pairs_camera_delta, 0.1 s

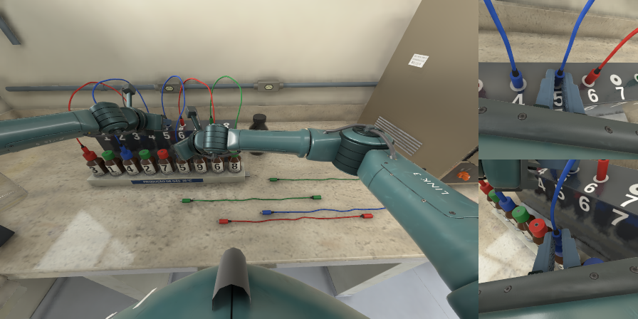R -196 -43 529, -69 2 73, 62 -52 59, 12. L -271 -139 586, 20 -19 96, 97 15 -18, 12. Base. Camera 463, 0 -76 -65

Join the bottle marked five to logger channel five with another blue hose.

R: position x=-1 y=+18 z=+19 rotation rx=-2.8 ry=+1.6 rz=-1.7 grip=-12 | L: position x=-1 y=+20 z=+21 rotation rx=-3.8 ry=-0.3 rz=+0.3 grip=-12 | base forward=+0 left=+0 turn_left=+0.0
